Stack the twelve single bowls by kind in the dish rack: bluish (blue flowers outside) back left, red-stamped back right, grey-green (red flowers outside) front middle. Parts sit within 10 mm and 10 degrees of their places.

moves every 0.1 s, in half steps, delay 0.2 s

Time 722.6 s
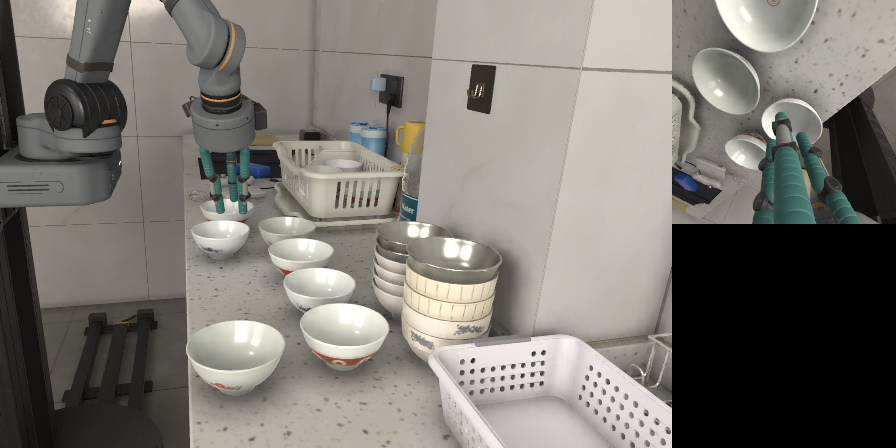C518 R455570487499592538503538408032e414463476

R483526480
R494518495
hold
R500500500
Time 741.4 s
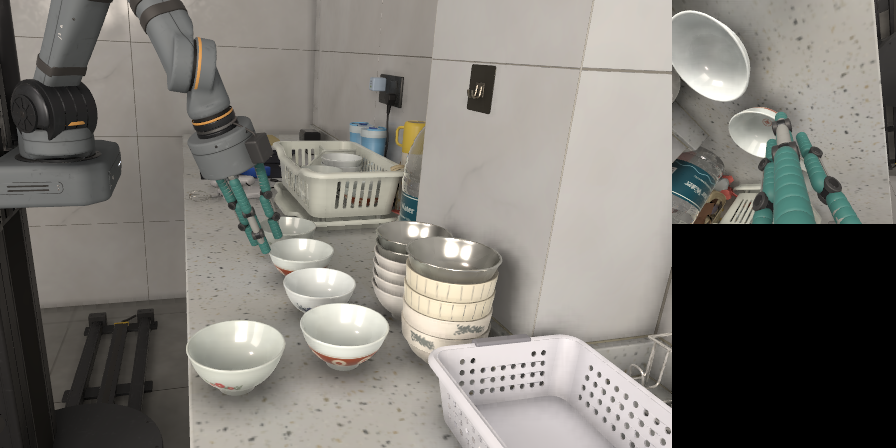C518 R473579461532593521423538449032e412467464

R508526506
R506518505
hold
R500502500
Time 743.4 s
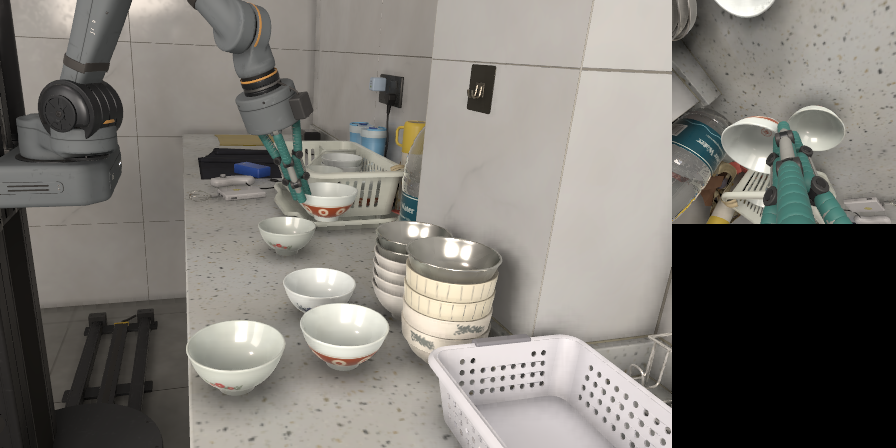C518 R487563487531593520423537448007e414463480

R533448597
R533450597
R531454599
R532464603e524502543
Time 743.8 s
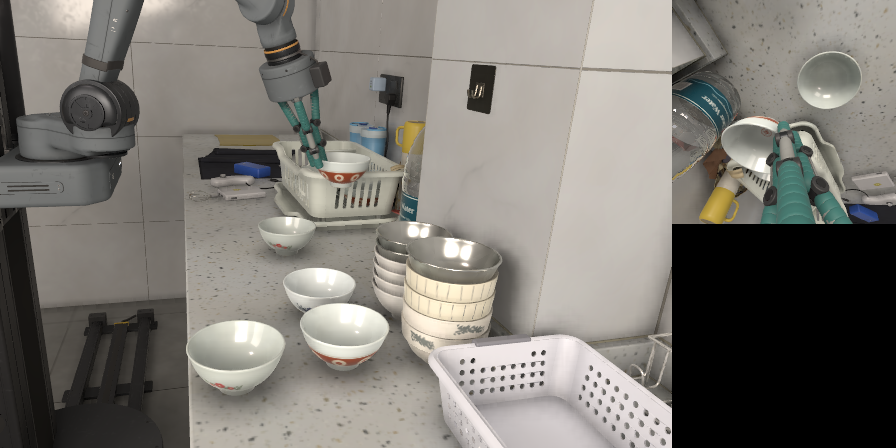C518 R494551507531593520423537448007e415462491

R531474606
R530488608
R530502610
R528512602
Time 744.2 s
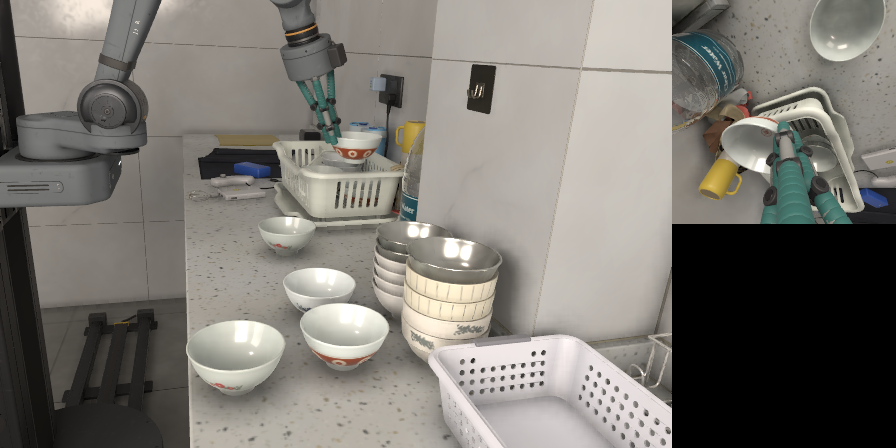C518 R501545530531593520423537448007e420462501

R524516589
R519514567
R513510546
R507504521
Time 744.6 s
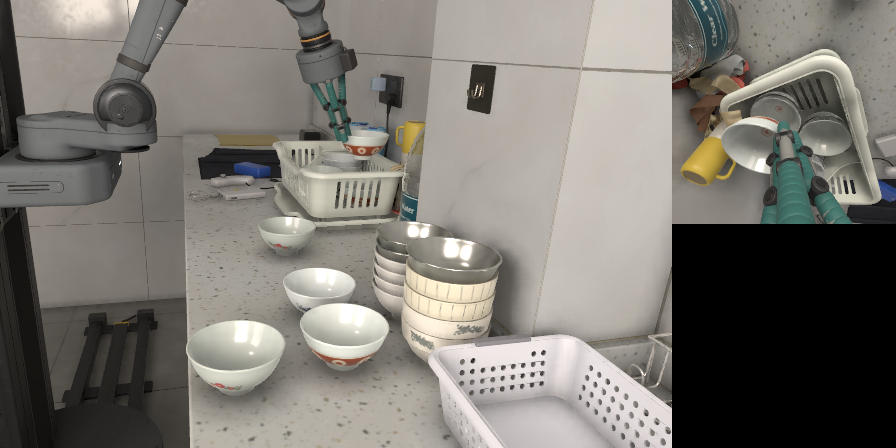C518 R506548551531593520423537448007e429464514

R501500504
hold
hold
R501516502
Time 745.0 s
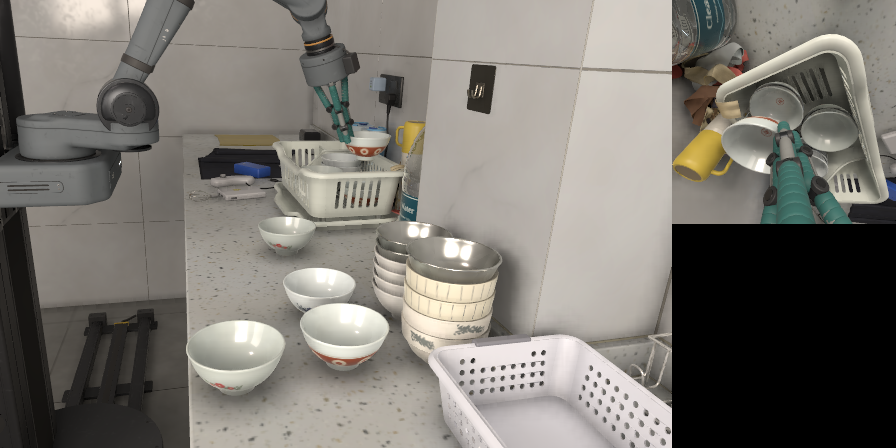C518 R507549555531593521423537448007e431466518

R501534502
R502556499
R499566498
R499564498
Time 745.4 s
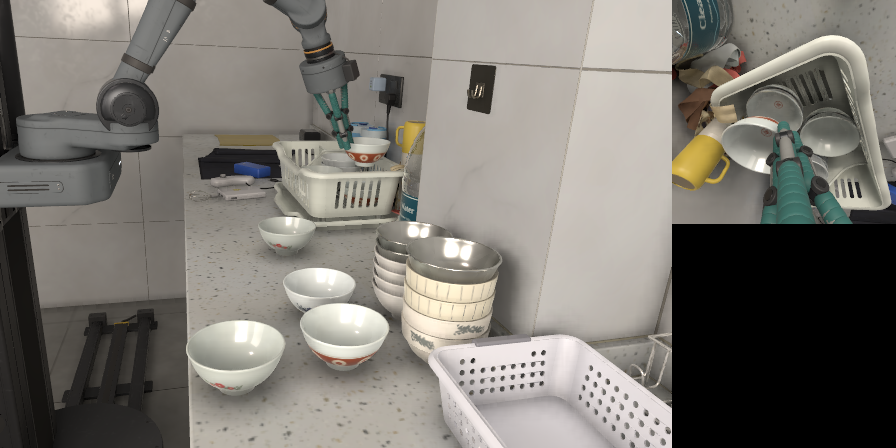C518 R508554555531593520423537448007e432466518

R500550500
R500536500
R498524501
R498514501
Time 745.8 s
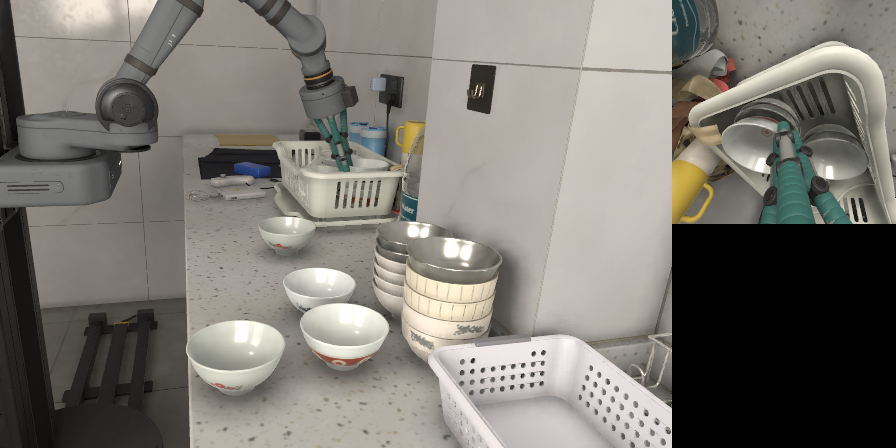C518 R508567555531593521423537448007e436469520

R500510500500500500514
hold
hold
hold
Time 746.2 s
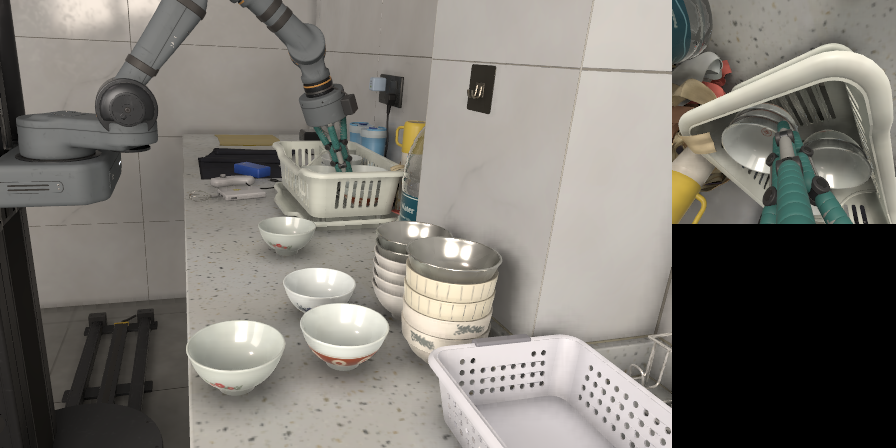C518 R508570555531593520423537448011e438470520

hold
hold
R492484496
R487466492
R481446487
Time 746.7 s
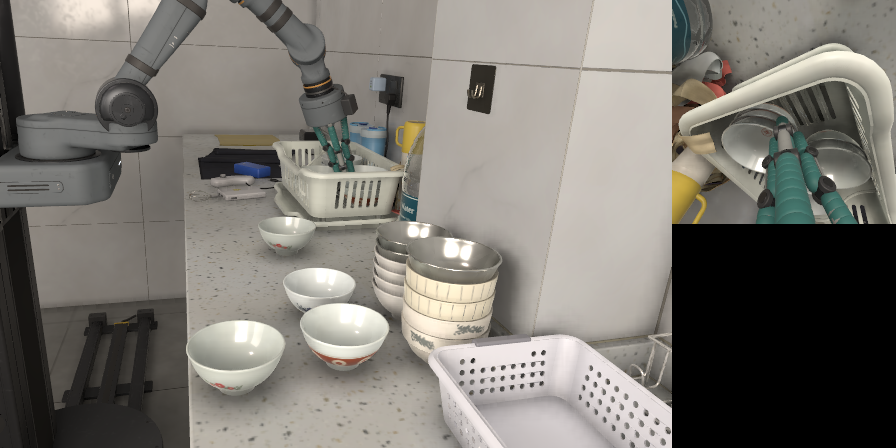C518 R508570555531593521423537448021e438470520

R477440480500496500511
R475452462500488500500
R471470442501482502500
R467482420501474502500
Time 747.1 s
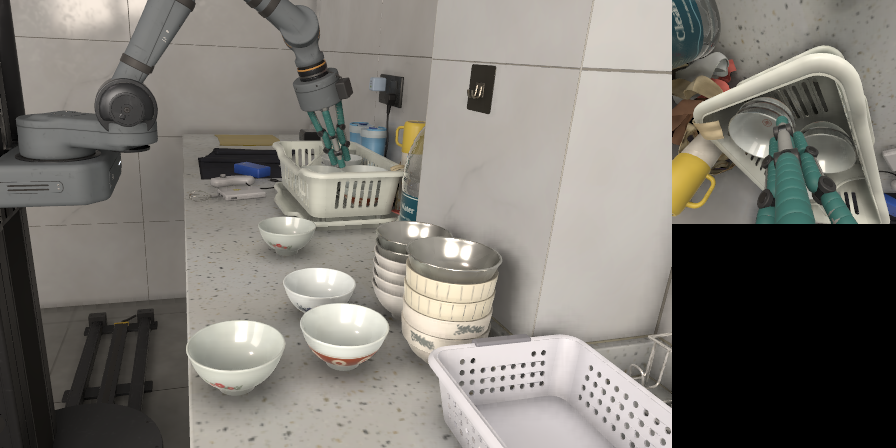C518 R504560552532593521424538448021e431466517

R464490406501468502500
R462502401501464502500
R462518399501462502500
R462530401501462502500
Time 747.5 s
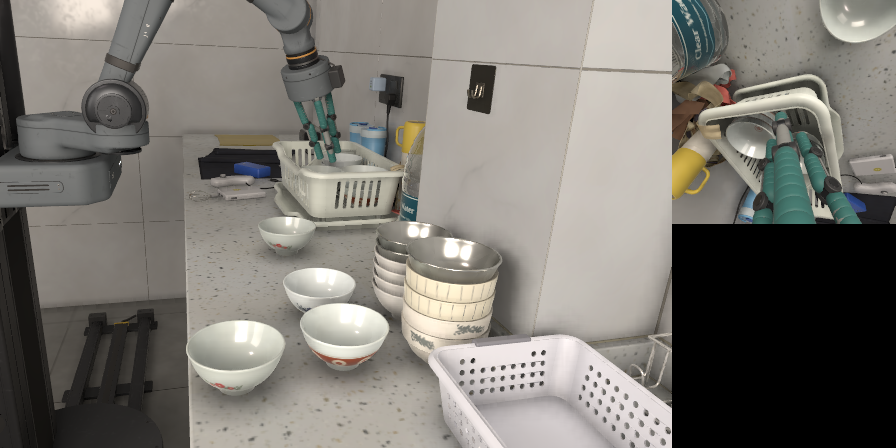C518 R497555537527593526434538435032e424463504

R464536405500462500500
R464538405498462501500
R464538405498464501500
R464540405498464501500
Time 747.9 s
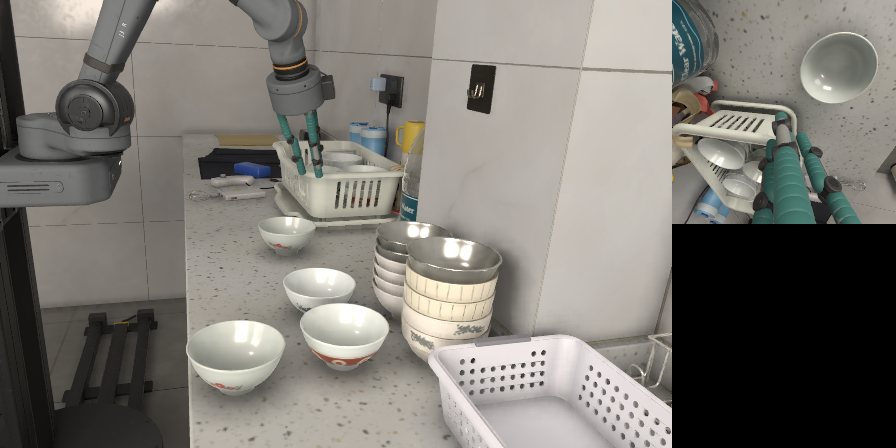C518 R489560515519592533455538419032e422465489

R464542406500466500500
R467540414500470500500e511528442
R473536429498476501500
R482534455498482501500
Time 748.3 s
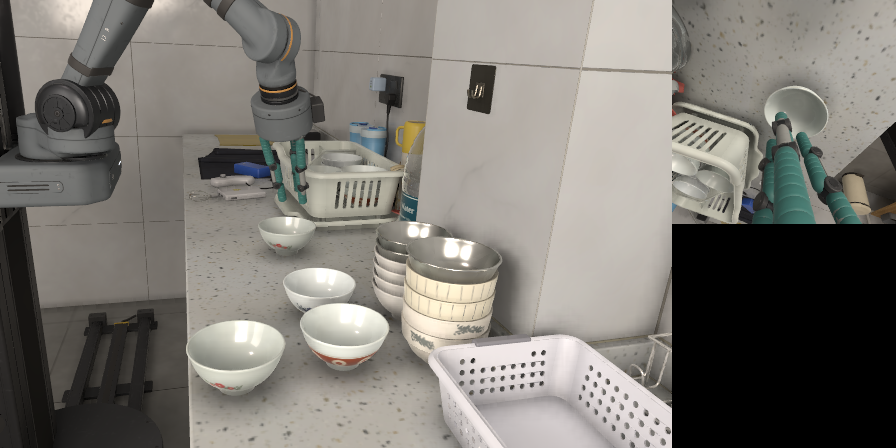C518 R481569495510592537477538410032e425469477

R491530480498490501500
R496520495
hold
R500500500500500500500
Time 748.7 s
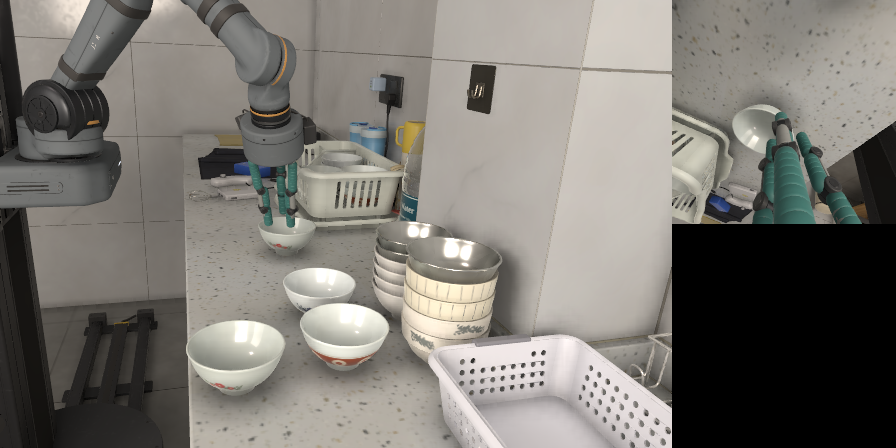C518 R477576485504593538490538408032e427473470

hold
hold
R500516506
R500532513
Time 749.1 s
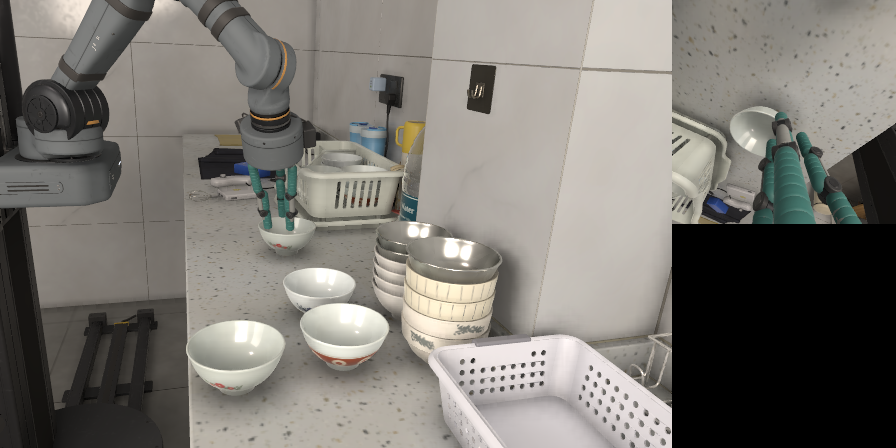C518 R477577484504593538490538408032e428473469

R500538515
R502536514500500500468
R501526510
R500518508
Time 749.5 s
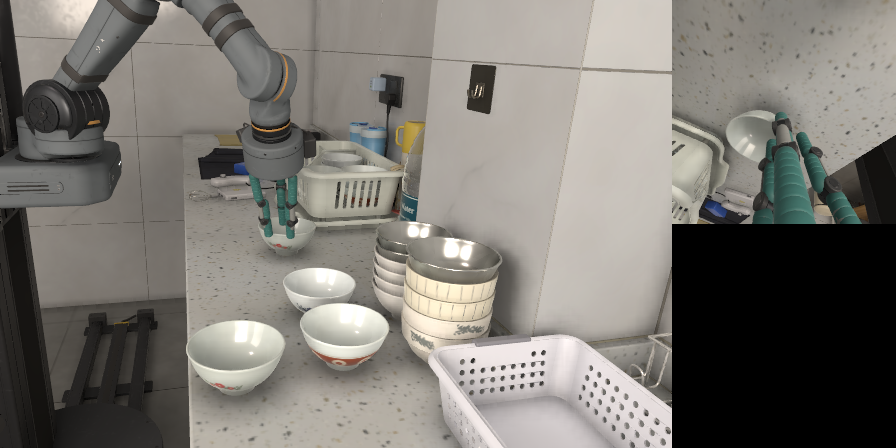C518 R477581486504593538490538408032e430475470

R501508504
hold
hold
R500486506
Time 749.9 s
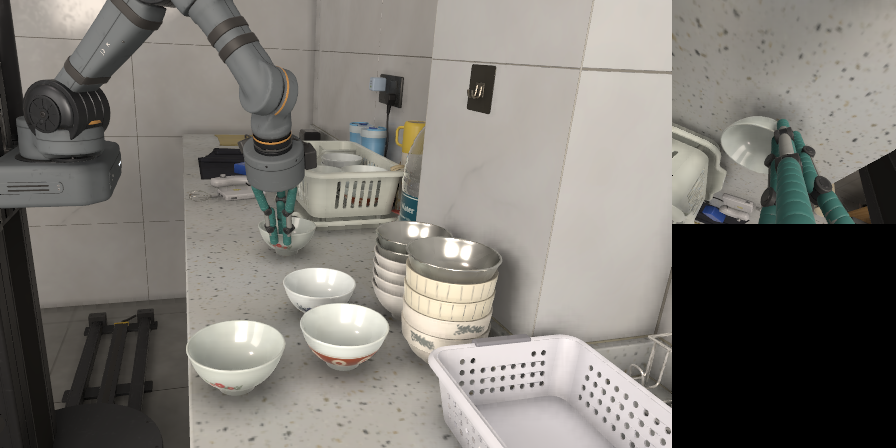C518 R477587488504593538490538408013e433477470

R498472515
R495454525
R492438534
R490420543500498500500
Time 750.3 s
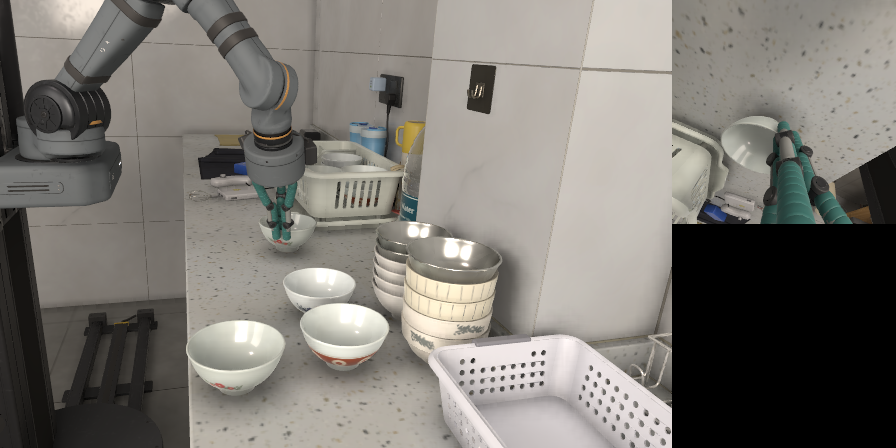C518 R477584490504593537490537408007e431475472

R491408551500494500500
R495404558503494501500
R500408565503494501500
R507418575503494501500
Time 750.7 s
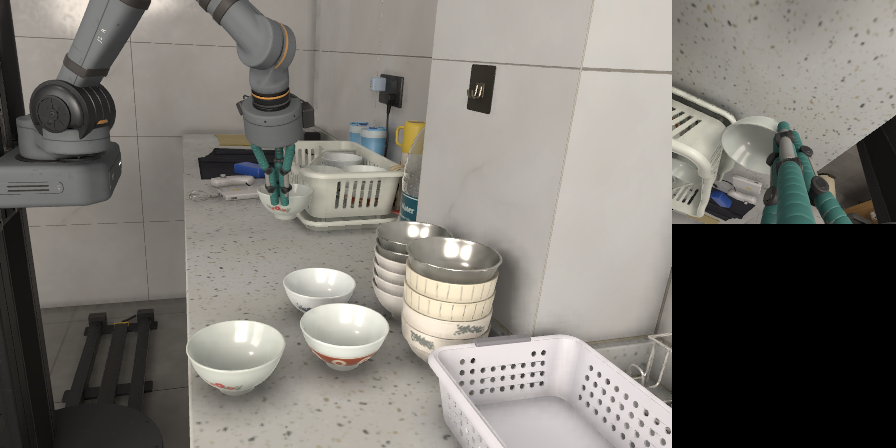C518 R475568498504593536492537407006e422468478

R514428584503494501500
R523444593501494502500
R529464600502492499500
R536482606502492499500
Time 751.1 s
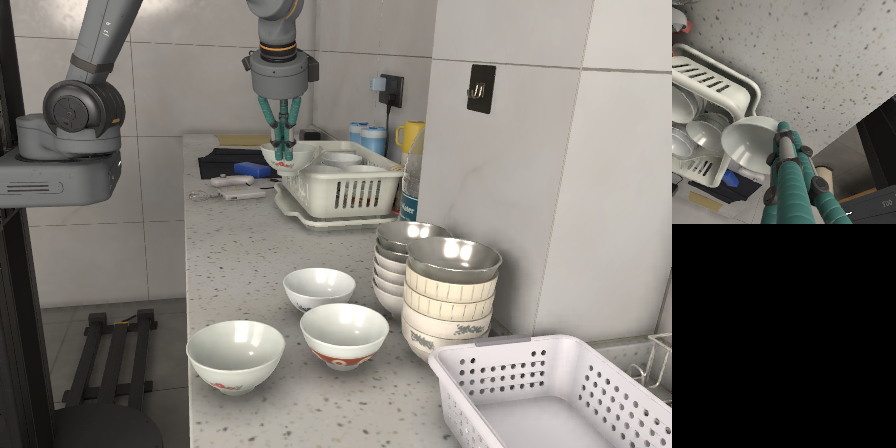C518 R477550514502593537496537407006e418464487

R539494605502494499500
R539500605502494499500
R539504605
R537510597501496497500
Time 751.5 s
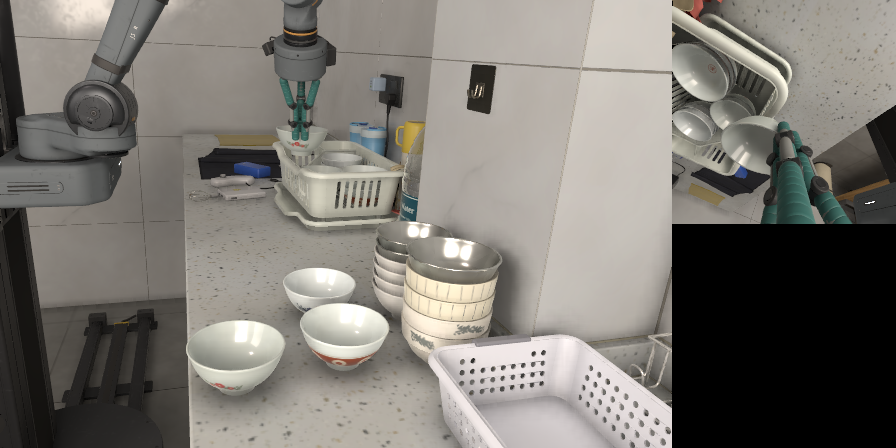C518 R484545536499593537500537407006e427466498

R534516588501496497500e544528547
R527516565e533526532
R517510541504498499500e519514521
R508504518
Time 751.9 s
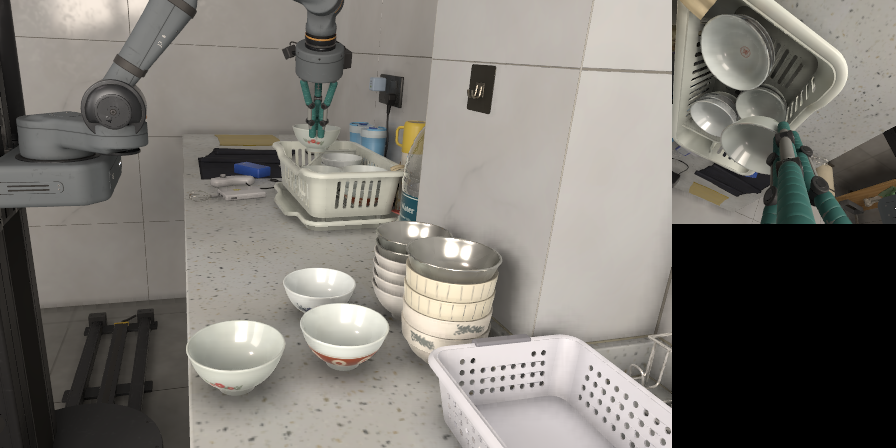C518 R491547557498593536504536407006e437471511

hold
hold
hold
hold
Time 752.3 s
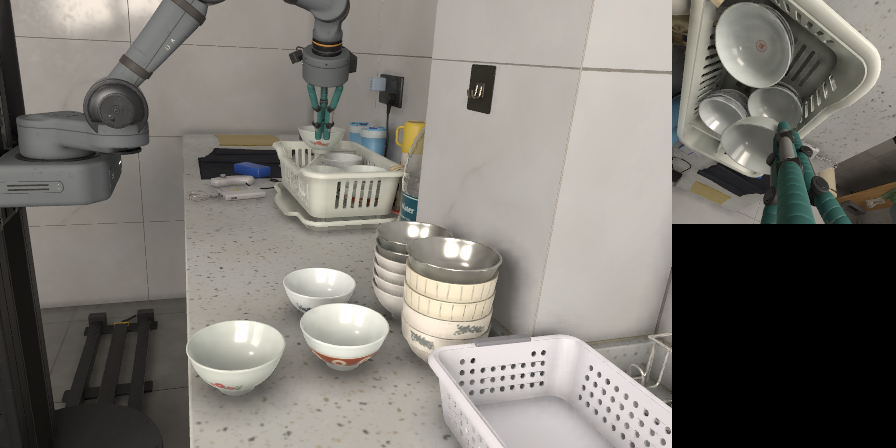C518 R494549563498593537505537407006e440473514

R501516502
R503534501
R503556501
R501568502
